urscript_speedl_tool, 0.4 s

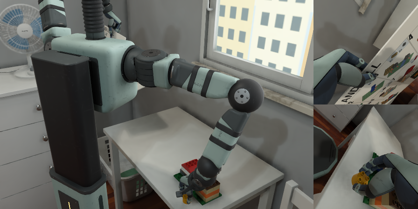R 98 747 778, 0 100 2, -31 -2 95, 24, tips 13 20 104, 20 56 105, 6 58 105, -8 34 48. L -229 303 1463, -25 96 -10, -89 -27 -37, 0, tips 14 -33 104, 21 -43 106, 7 -43 104, -9 -36 47. Base. Camera 792, -1 43 90, 100 1 0

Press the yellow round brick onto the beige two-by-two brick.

speedl(in_tool([-0.096, 0.034, -0.182, 0.00, -0.01, -0.31]), a=5) # right
rq_move(225) # right
set_thumb([0.000, 0.000, 0.000]) # right
set_index([0.000, 0.000, 0.000]) # right
set_middle([0.000, 0.000, 0.000]) # right
set_ring([0.000, 0.002, -0.002]) # right
speedl(in_tool([-0.001, -0.001, 0.000, 0.00, 0.00, 0.00]), a=5) # left
rq_move(255) # left
set_thumb([0.000, 0.000, 0.000]) # left
set_index([0.001, -0.003, 0.000]) # left
set_middle([0.000, 0.000, 0.000]) # left
set_ring([0.000, 0.000, 0.000]) # left
set_base([0.000, 0.000, 0.000])
